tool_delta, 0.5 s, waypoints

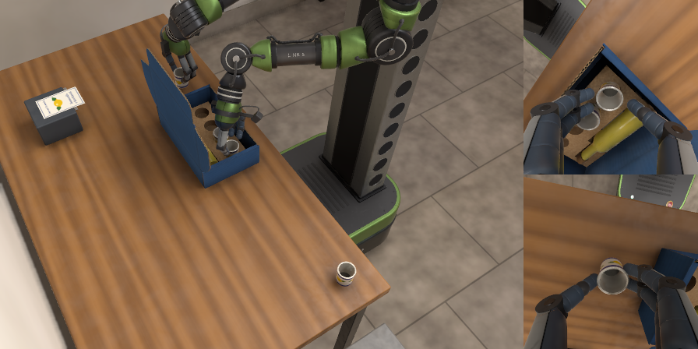R -230 1031 1146, 0 100 0, 73 0 -68, 32, tips 0 -23 144, 12 25 146, -12 25 146. L -73 1026 878, 1 100 1, -34 1 -94, 45, tips 0 32 145, 12 -31 146, -12 -31 147. Base. Camera 1099, 1 80 60, 100 -1 0

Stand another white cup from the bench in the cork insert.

R467572410498506473486t500519493i500482494m500482494 L545536466505506482501t500500500i500499500m500501500 B500500500
